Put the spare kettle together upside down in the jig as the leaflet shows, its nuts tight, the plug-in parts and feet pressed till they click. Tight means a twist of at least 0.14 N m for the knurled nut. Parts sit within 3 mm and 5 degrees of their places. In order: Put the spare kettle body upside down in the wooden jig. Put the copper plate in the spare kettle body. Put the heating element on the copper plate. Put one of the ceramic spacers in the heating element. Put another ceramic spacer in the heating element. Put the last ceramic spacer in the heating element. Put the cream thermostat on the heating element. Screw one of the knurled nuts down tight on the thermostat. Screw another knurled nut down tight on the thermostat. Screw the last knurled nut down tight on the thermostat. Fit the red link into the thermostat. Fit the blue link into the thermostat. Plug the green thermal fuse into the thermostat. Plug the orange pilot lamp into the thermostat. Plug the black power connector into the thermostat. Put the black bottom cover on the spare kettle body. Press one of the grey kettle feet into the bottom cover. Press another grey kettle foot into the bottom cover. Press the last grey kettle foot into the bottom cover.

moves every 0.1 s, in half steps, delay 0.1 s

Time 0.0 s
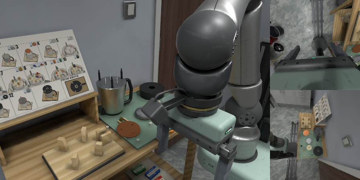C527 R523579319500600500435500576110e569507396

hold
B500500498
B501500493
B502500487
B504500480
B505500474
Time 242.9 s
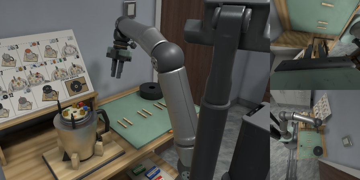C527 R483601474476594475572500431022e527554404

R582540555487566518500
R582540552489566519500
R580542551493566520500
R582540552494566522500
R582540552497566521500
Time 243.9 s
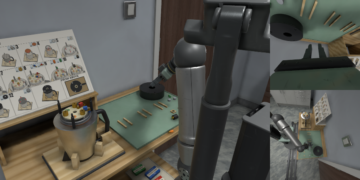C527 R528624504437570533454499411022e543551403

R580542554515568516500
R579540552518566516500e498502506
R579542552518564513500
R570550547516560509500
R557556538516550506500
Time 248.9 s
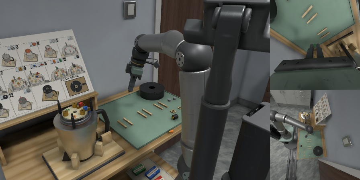C527 R490615470480598497519501402011e541549391

R416466417509444468500
R419466414512444471500
R420464412515446473500
R423466412517446475500
R424466410520446477500
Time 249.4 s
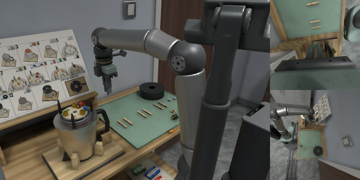C527 R467605446508599508567500426011e535549387

R425466409523446480500
R428466406524446481500
R430466407526446485500
R430468407526446488500
R436482412525452493500
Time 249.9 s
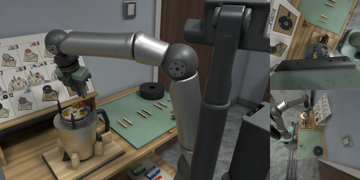C527 R447595420512592538595500469011e528550381

R442504426522458496500
R466520454515472497500e491502479
R487530484
R498522499
hold
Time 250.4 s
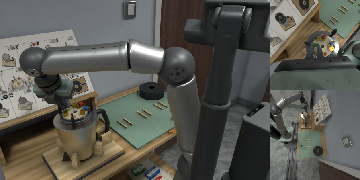C527 R439600410505586550599500490011e526551378

R501502498
hold
R500500500
hold
R500502503501500498500
R499504504
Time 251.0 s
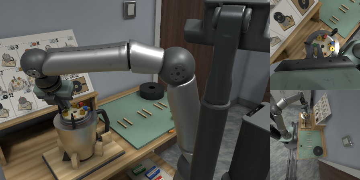C527 R439600410506586550599500490011e526551378

R497504503503500500500
R499504502503500500500
R500506500
R500506500
R501506498
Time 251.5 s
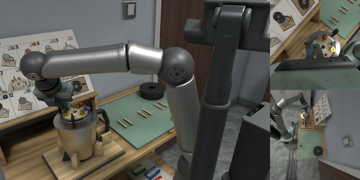C527 R439601410506586551599499490011e526551377

R500506500
R500506500
hold
R500502500
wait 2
R500506500
R500510500
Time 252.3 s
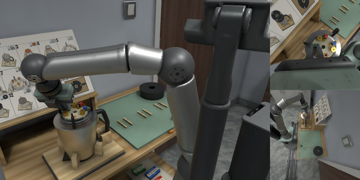C527 R439603410506586551599499490011e526551377

R500514500
R500518500
hold
hold
R500512500
